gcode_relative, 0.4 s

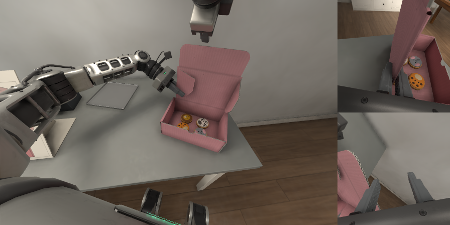R 524 11 351, 81 -12 -58, 57 -8 82, 54. L 506 63 122, -11 -86 -50, -99 13 0, 7. Base. Head 15 48. Camera 116 20 420, 65 17 -74, 25 -97 0

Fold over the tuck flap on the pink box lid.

T1 G91 G1 X7.0 Y12.8 Z-2.6 A0.0 B0.0 C0.4 S53.9
T2 G91 G1 X0.0 Y0.0 Z0.0 A0.0 B0.0 C0.0 S4.8
